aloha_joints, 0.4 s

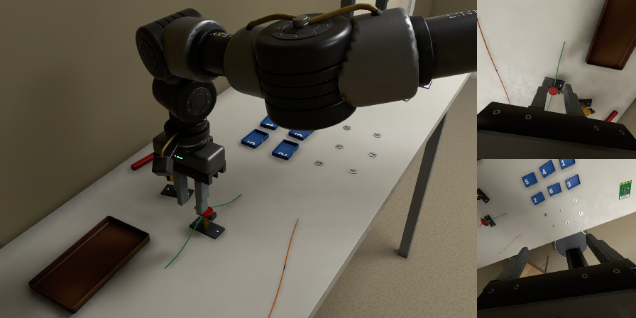R joints 124 -20 -124 75 -51 42 -170, 506 100 316, 0 0 -100, 0 -100 0, 110. L joints 74 48 -82 60 -81 -7 20, 564 494 93, 0 0 -100, 99 15 0, 30. Torso joints 808. Camera 61 931 661, 54 -60 -59, -74 -67 0
[1.286, 0.837, -1.439, 1.049, -1.406, -0.123, 0.341, 0.27, 2.159, -0.347, -2.172, 1.316, -0.884, 0.725, -2.962, 1.00, 0.808]

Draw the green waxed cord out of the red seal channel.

[1.272, 0.816, -1.512, 1.007, -1.328, -0.085, 0.326, 0.23, 2.158, -0.348, -2.173, 1.315, -0.884, 0.725, -2.963, 1.00, 0.809]
